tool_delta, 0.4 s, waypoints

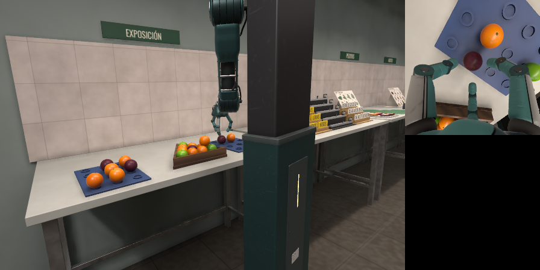R 100 229 1306, 4 98 19, 66 12 -74, 64, tips 0 -40 153, 35 20 153, -34 20 152. Base. Camera 323, -1 19 98, 100 4 0

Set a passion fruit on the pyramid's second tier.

R501500532500501500499t500502500i499499500m500500500 B500500500
